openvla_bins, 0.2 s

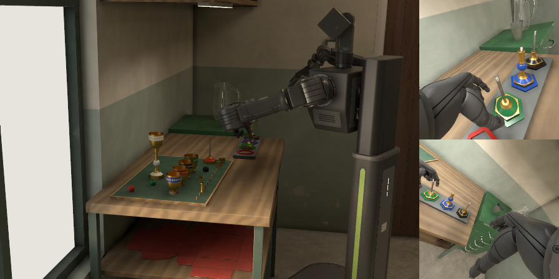R 446 -248 2643, -1 97 23, -90 -11 42, 81, tips 13 -10 103, 18 89 104, 3 90 105, -11 90 102, -24 88 86. L 158 -9 2483, 21 84 49, 78 16 -61, 39, tips 13 -4 105, 13 -74 105, 5 -37 62, -8 -34 55, -18 -33 50. Base. Camera 1394, 1 -97 -23

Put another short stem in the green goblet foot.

128 128 128 128 128 128 255 128 128 128 128 128 128 128 128 128 128 128 128 128 128 128 103 120 103 128 112 124 72 128 122 128 128 135 128 128 128 128 128 128 128 128 128 128 128 128 128
